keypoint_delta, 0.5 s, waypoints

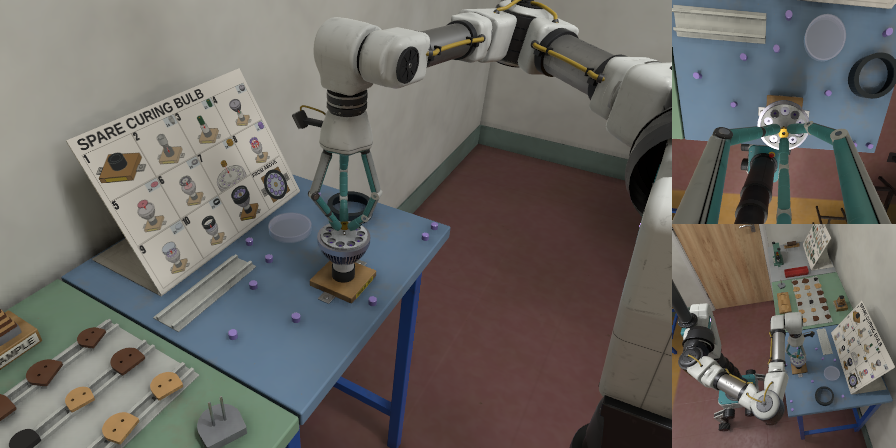R 16 512 740, -1 100 0, 85 0 53, 12, tips 0 -13 199, 10 6 199, -11 6 199. Base. Camera 644, 0 57 82, 100 0 0

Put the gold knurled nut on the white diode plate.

R498508499512501508490500497t500502499i497498499m504498499 B500500500
